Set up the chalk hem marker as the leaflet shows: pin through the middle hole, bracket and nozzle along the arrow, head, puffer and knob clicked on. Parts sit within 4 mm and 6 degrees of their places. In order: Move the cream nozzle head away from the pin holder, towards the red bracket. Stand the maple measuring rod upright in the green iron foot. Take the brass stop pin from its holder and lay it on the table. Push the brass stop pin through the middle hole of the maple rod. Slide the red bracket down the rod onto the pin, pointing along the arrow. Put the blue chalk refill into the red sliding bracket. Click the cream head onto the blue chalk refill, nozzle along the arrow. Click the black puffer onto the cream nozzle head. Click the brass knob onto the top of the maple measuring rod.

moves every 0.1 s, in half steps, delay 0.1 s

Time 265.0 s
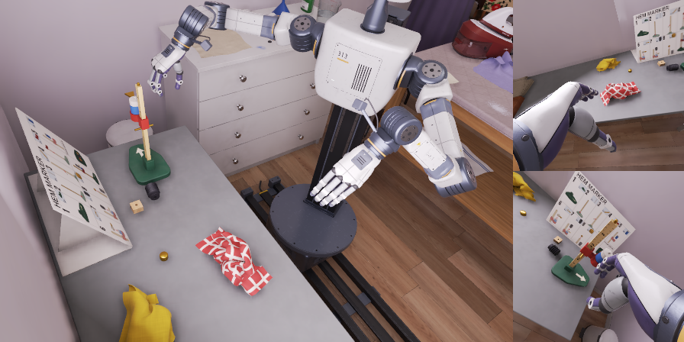C545 R448681518500600499420499439049t515515625i524579626m506579625r490540566l479539560e480659612 L564676420475594523567500574096t515512623i521394624m504394625r487393622l472396602e658682439

B506513509
B512526519
R505498491502500500500 B518539528
B523548535
B527553538
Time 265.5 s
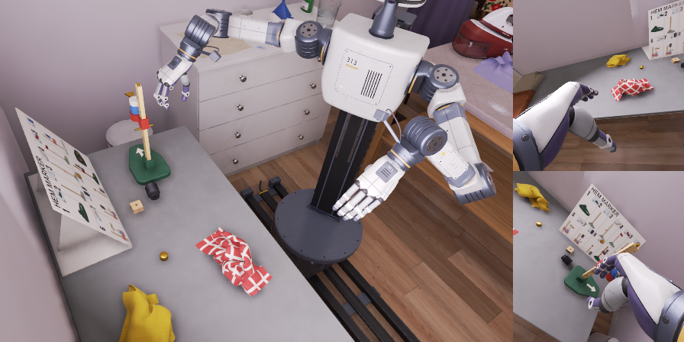C545 R456681502500600499423500436049t515515625i524579626m506579625r490540566l479539560e483659596 L576675410474594521563500577096t515512623i521394624m504394625r487393622l472396602e669682432

B529551538
B528547536
R496502503 B524539531
B519529523
B511516513
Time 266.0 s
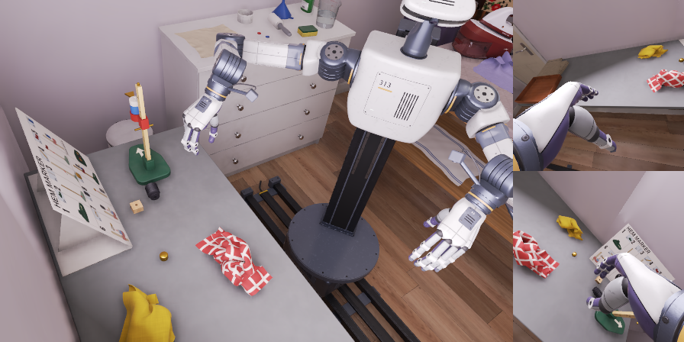C545 R481681454500600500433500426049t515515625i524579626m506579625r490540566l479539560e495660552 L613676379471594518552500585096t515512623i521394624m504394625r487393622l472396602e701682415

hold
hold
hold
hold
hold
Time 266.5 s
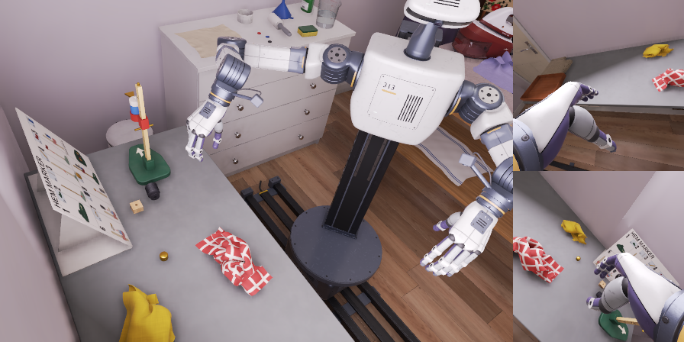C545 R485681449500600500434500425049t515515625i524579626m506579625r490540566l479539560e497660545 L618675376471594517551500586096t515512623i521394624m504394625r487393622l472396602e706682413

hold
hold
hold
hold
hold
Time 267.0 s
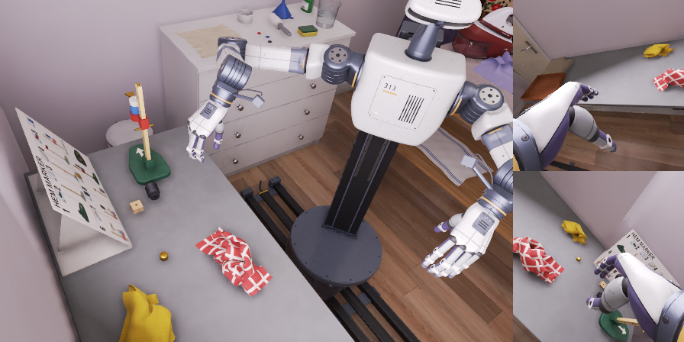C545 R485681448500600500434500425049t515515625i524579626m506579625r490540566l479539560e497660545 L619676376471594517551500586096t515512623i521394624m504394625r487393622l472396602e706682412

R494508501500502500500t500497500i500502500m500503500
R481518506502504498500
R462538514505508495500
R445554518505512493500t500499500
R431568520505518491500
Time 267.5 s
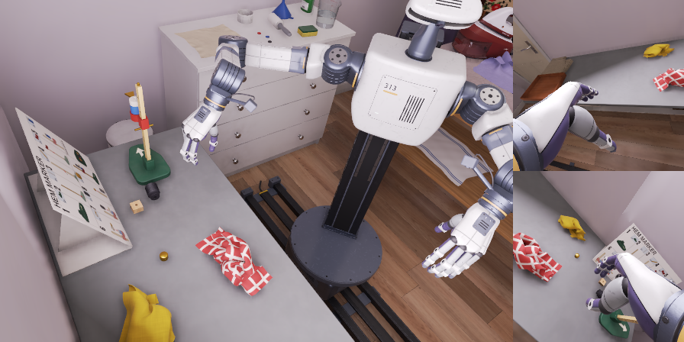C545 R480686449503600502431503427054t515512625i524581626m506582625r490540566l479539560e497659546 L619676375471594517551500586096t515512623i521394624m504394625r487393622l472396602e706682412

R423576523507520491500
R418582524507520491500
R418580524507518491500
R418580524507520491500
R418582524507520491500
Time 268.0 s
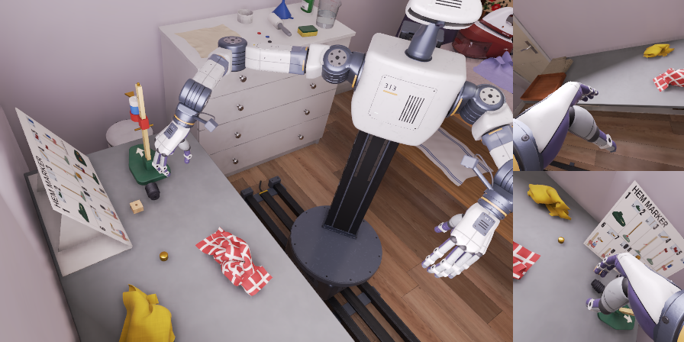C545 R460706456512599507421514440054t515512625i524581626m506582625r490540566l479539560e498662547 L619676375471594517551500586096t515512623i521394624m504394625r487393622l472396602e706682412

R420582525507520491500
R420580525509518493500
R433572520507516495500
R450562516505514495500
R469544510
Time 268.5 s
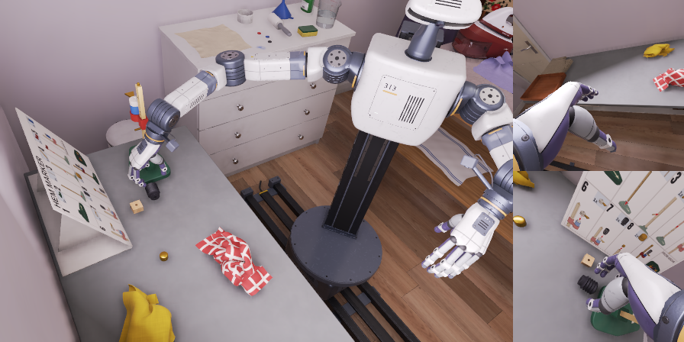C545 R441727462522597510414524455054t515512625i524581626m506582625r490540566l479539560e498670538 L619676375471594517551500586096t515512623i521394624m504394625r487393622l472396602e706682412

R483526504502504500500
R494512501
hold
hold
hold
hold
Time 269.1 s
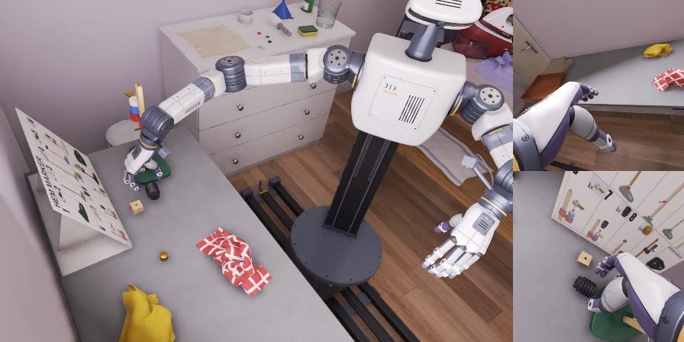C545 R438732463523597511413525458054t515512625i524581626m506582625r490540566l479539560e498673534 L619676375471594517551500586096t515512623i521394624m504394625r487393622l472396602e706682412

R502506500
R502514500
R504526500
R506534501500502500500
R506534501
R506528501t500505500i500495500m500495500
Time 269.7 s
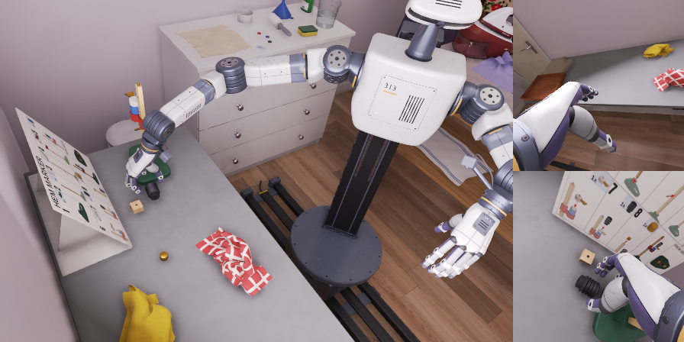C545 R438735463523597511413526458054t515512625i524581626m506582625r490540566l479539560e498674534 L619676375471594517551500586096t515512623i521394624m504394625r487393622l472396602e706682412

R504520500500498500500
R502512500t500505500i500495500m500495500
Rt500504500i500495500m500495500
Rt500504500i500494500m500495500
Rt500504500i500494500m500495500
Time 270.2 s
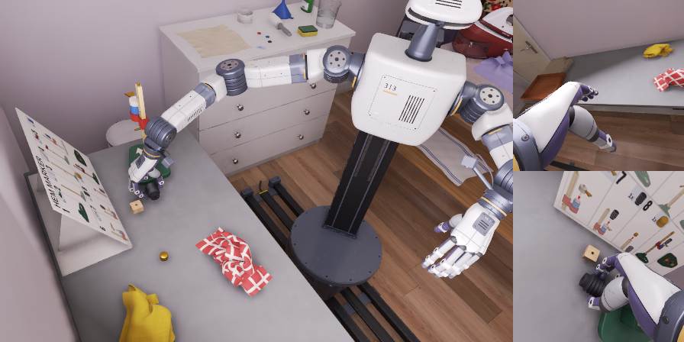C545 R439741463523597511413526458043t515518625i524575626m506576625r490540566l479539560e499676534 L619676375471594517551500586096t515512623i521394624m504394625r487393622l472396602e706682412

Rt500505500i500494500m500495500
Rt500500499i500499500m500495500
Rt500503499i500498499m500499499
Rt501508499i499496499m500498499r500500498l500500499
Rt501514498i499494499m500497499r500500497l500500497
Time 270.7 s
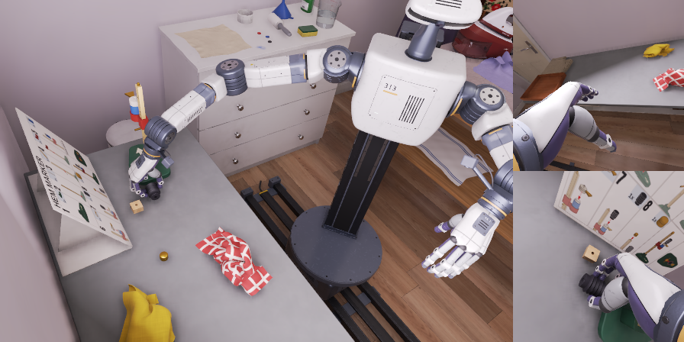C545 R439741463523597511413526458037t515518624i524570626m506570626r490540566l479539560e499676534 L619676375471594517551500586096t515512623i521394624m504394625r487393622l472396602e706682412

Rt501514498i499494499m500495499l501500497
Ri499492498m500494498r500500497
Rt501515497i499491498m500493498r500500497l501501497
R500494500t502523494i499487497m500489496
R500488502t502525493i499487497m500488496r500500497l500500498
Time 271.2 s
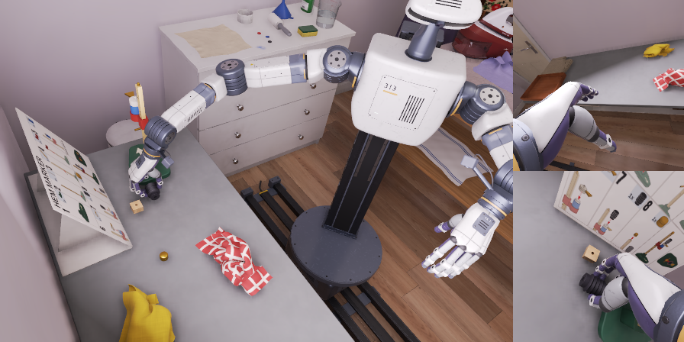C545 R439741463523597511413526458035t515521624i524570625m506571625r490540562l479539556e499676534 L619676375471594517551500586096t515512623i521394624m504394625r487393622l472396602e706682412

R502474502500498502500t502526493i498486496r500500497l500500498
R505464507499494506500l500500498e495474524
R511454511501490512500r500501497l500501498
R516448518500484518500
R519446524499480524500
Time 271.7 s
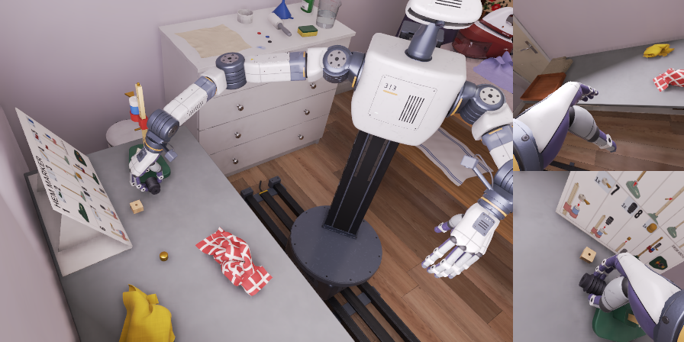C545 R440734464518598512413522455034t514521624i524569625m507570625r491540558l479540553e498671539 L619676375471594517551500586096t515512623i521394624m504394625r487393622l472396602e706682412

R523448529499476526500t503525493r499501499l500501499
R525448529499474528500
R523448529498474530500
R523448529498474530500m499488496r500502499l500501499
R522448531501474528500
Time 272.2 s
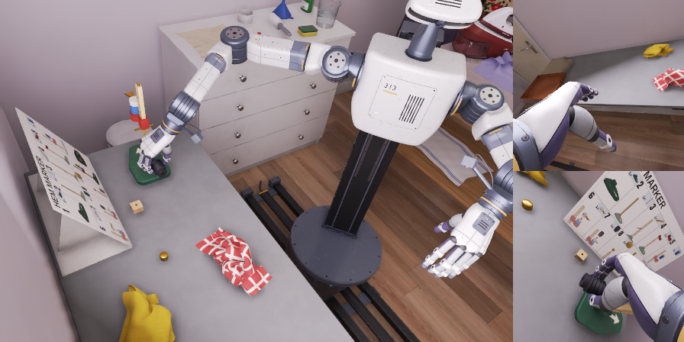C545 R444722470494599512421503439033t514521624i524569625m507570625r490542556l478541551e500656556 L619676375471594517551500586096t515512623i521394624m504394625r487393622l472396602e706682413

R520448531501474528500
R518450530499476528500
R518450532498476530500e534440549
R518448532498474530500e538448549
R516450532499474528500
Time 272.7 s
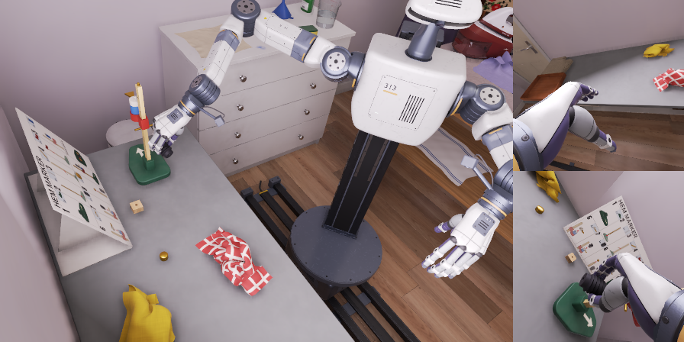C545 R449706479462592506441481421033t515521624i524569625m506570625r490543556l478542551e507638569 L619676375471594517551500586096t515512623i521394624m504394625r487393622l472396602e706682412

R514450534499474528500
R512450534498474530500
R512450534498474530500
R510450533501476528500
R508450535500476530500
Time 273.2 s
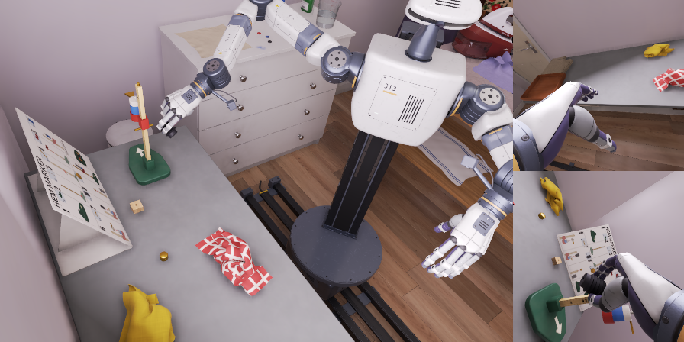C545 R452693487439579493468468411033t515521624i524569625m506570625r490543556l478542551e518630583 L619676375471594517551500586096t515512623i521394624m504394625r487393622l472396602e706682412

R506450535498474530500
R504450535498474530500
R500452534499474528500
R498452534499474528500
R494452535500474530500
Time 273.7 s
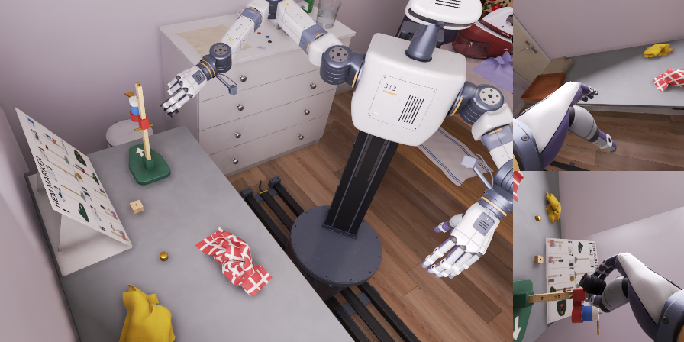C545 R453679495423560477499463407033t515521624i524569625m506570625r490543556l478542551e530635597 L619676375471594517551500586096t515512623i521394624m504394625r487393622l472396602e706682412

R487454537500476530500
R484456534498476530500
R478458534498474530500
R468464528498474530500
R459472523498474530500
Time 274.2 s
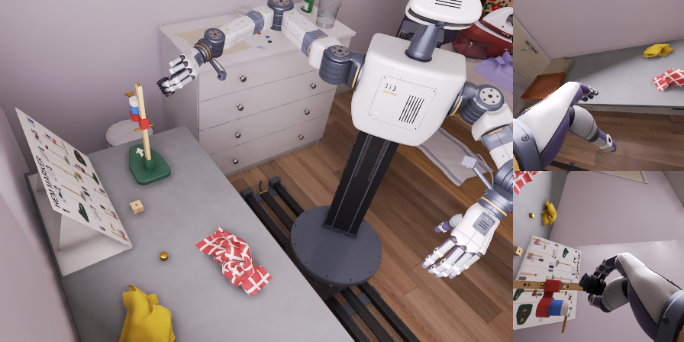C545 R450666504417538458529466411033t515521624i524569625m506570625r490543556l478542551e538650604 L619676375471594517551500586096t515512623i521394624m504394625r487393622l472396602e706682412

R452482514498474530500
R446494510501476528500
R443506501500474530500
R442514495500474530500
R445522491499476528500
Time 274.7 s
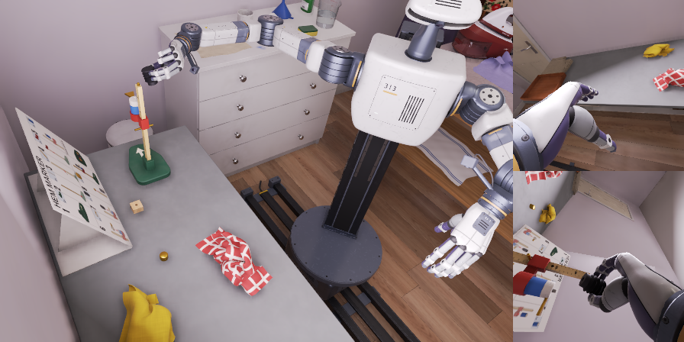C545 R437662507422515439557478421033t515521624i524569625m506570625r490543556l478542551e528664597 L619676375471594517551500586096t515512623i521394624m504394625r487393622l472396602e706682412

R451528488499478526500
R461530489499482522500
R473528491500488516500
R487524494
R496518498
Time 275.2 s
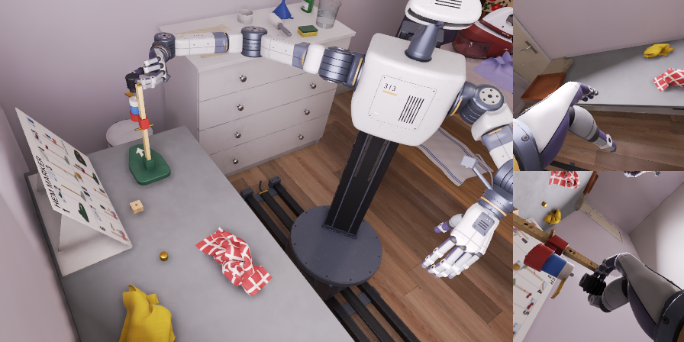C545 R427667504432500426573490433033t515521624i524569625m506570625r490543556l478542551e516668584 L619676375471594517551500586096t515512623i521394624m504394625r487393622l472396602e706682412

R500512500500500500500
R500506500
R500504500
hold
hold
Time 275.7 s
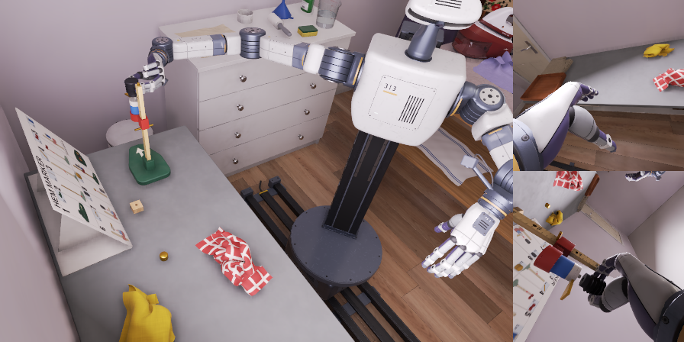C545 R426670504433498425574492434033t515521624i524569625m506570625r490543556l478542551e515669583 L619676375471594517551500586096t515512623i521394624m504394625r487393622l472396602e706682412

R500500500
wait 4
R502502500
R502504502
R502510502
R500512500
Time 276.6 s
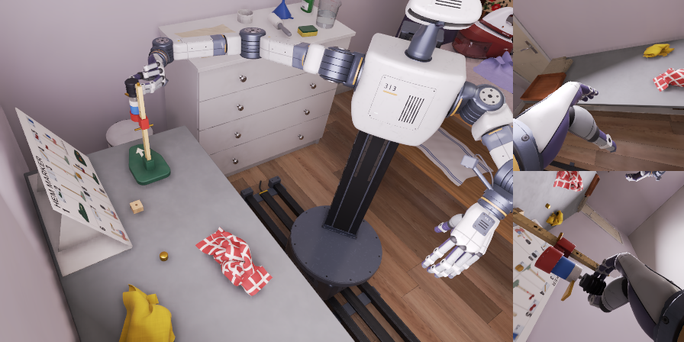C545 R426671504433498425574492434033t515521624i524569625m506570625r490543556l478542551e515669583 L619676375471594517551500586096t515512623i521394624m504394625r487393622l472396602e706682412

R500512500
R500508500
hold
R500502500
hold
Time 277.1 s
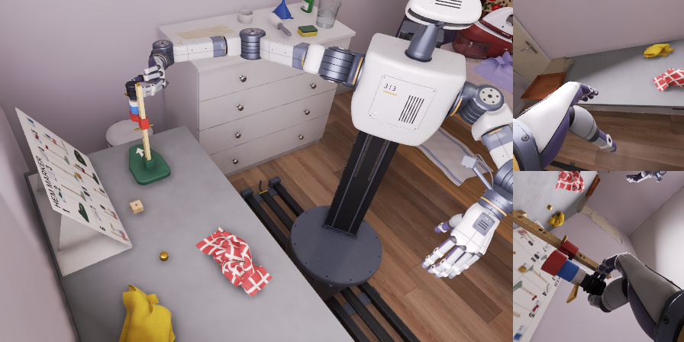C545 R426673504433498425574492434033t515521624i524569625m506570625r490543556l478542551e515669583 L619676375471594517551500586096t515512623i521394624m504394625r487393622l472396602e706682412

hold
hold
R500502498t504534488i498482495m499484494
R500506498t504537487i498481494m499483493
R500512498
R502518500m500482493
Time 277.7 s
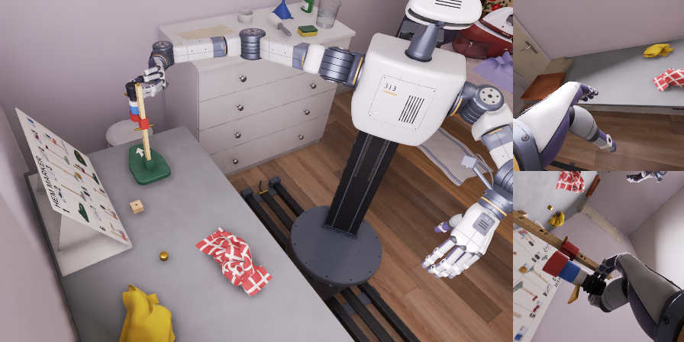C545 R426674504433498426574492434033t514522624i524569625m505570625r490543556l478542551e515669583 L619676375471594517551500586096t515512623i521394624m504394625r487393622l472396602e706682412

R502522500
R500526500t507537486
R496528500
R496530500t511537486
Rt509537486
